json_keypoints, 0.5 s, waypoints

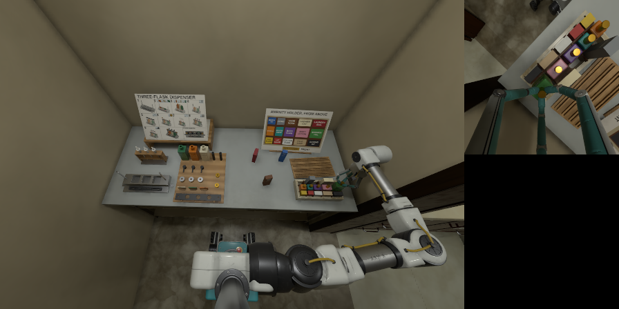R 436 -627 135, -7 1 -100, 96 27 -7, 11, tips 0 -12 199, 11 7 199, -10 6 199. Base. Camera 52 -11 1100, 50 2 -87, 3 -100 -1
{"arm": {"points": [444.9, -628.4, 254.7, 421.2, -630.8, 136.1, 451.3, -622.4, 134.0], "thumb": [0.0, -11.9, 198.6], "index": [11.3, 6.7, 198.9], "middle": [-9.7, 5.6, 199.2]}, "base": [0.0, 0.0, 0.000]}

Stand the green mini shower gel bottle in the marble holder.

{"arm": {"points": [432.4, -624.8, 244.8, 415.0, -628.1, 124.8, 448.7, -618.7, 124.8], "thumb": [0.0, 7.1, 191.3], "index": [-13.8, -8.1, 186.7], "middle": [15.0, -9.0, 186.8]}, "base": [0.0, -0.1, 0.000]}
